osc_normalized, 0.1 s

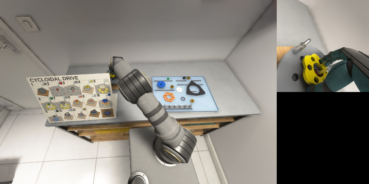R 582 269 94, 7 -6 -100, 88 48 3, 58, tips 13 7 105, 20 79 106, 5 78 105. Base. Head -6 57. Camera 9 152 690, 55 -6 -83, -10 -99 0

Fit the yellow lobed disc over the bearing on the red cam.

[0.000, 0.000, 0.000, 0.000, 0.000, 0.000, -0.07, 0.000, 0.017, -0.007, -0.001, -0.010, -0.006, 0.000, -0.007, -0.001, 0.000, 0.000, 0.000, 0.000, 0.000]
